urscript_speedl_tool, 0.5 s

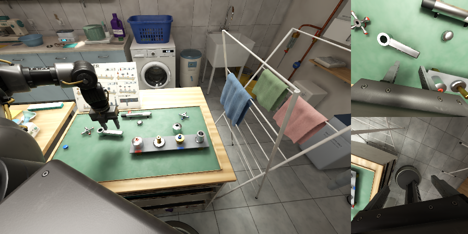R 394 324 57, 0 100 0, 64 0 -77, 110. L -321 529 440, 0 100 0, 99 0 12, 50. Base. Camera 649, 0 72 69, 100 0 0

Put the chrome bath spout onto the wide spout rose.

speedl(in_tool([0.000, 0.000, 0.000, 0.00, 0.00, 0.00]), a=5) # right
rq_move(0) # right
speedl(in_tool([0.018, -0.028, 0.014, 0.01, 0.00, -0.72]), a=5) # left
rq_move(138) # left
set_base([0.000, 0.000, 0.000])
